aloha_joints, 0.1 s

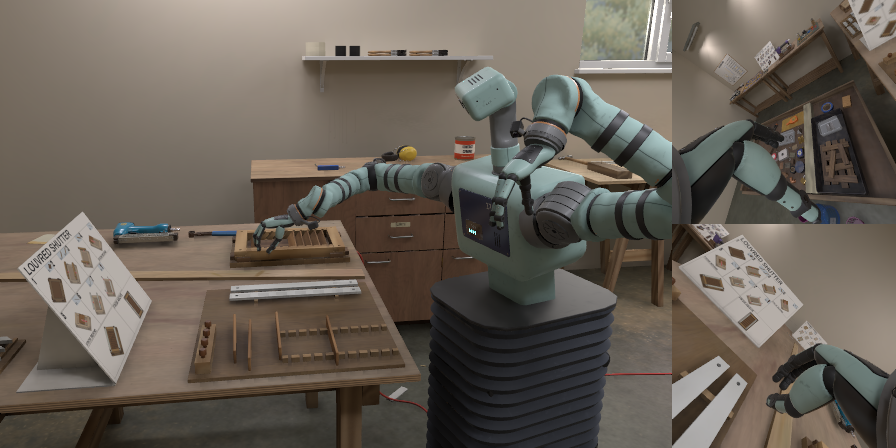R joints 28 85 -24 118 46 -66 92, 549 -408 930, 36 -9 -93, 89 -26 37, 14, tips 12 26 105, 20 53 106, 6 53 106. L joints 150 117 -90 127 145 -130 104, 342 373 1200, 0 0 -100, -94 -34 0, 81, tips 13 10 103, 18 -89 104, 3 -90 105. Torso joints 200. Base. Camera 939 1082 1441, -36 -89 -28, -93 38 0
[2.611, 2.042, -1.563, 2.223, 2.537, -2.277, 1.818, 1.00, 0.013, 0.010, 0.103, 0.018, -0.089, 0.104, 0.003, -0.090, 0.105, 0.488, 1.481, -0.415, 2.051, 0.798, -1.160, 1.603, 0.18, 0.012, 0.026, 0.105, 0.020, 0.053, 0.106, 0.006, 0.053, 0.106, 0.200, 0.000, 0.000, 0.000]

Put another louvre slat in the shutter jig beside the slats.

[2.611, 2.043, -1.563, 2.223, 2.538, -2.277, 1.817, 1.00, 0.013, 0.010, 0.103, 0.018, -0.089, 0.104, 0.003, -0.090, 0.105, 0.670, 1.316, -0.499, 2.113, 0.930, -1.480, 1.666, 0.18, 0.012, 0.026, 0.105, 0.020, 0.053, 0.106, 0.006, 0.053, 0.106, 0.200, 0.000, 0.000, 0.000]
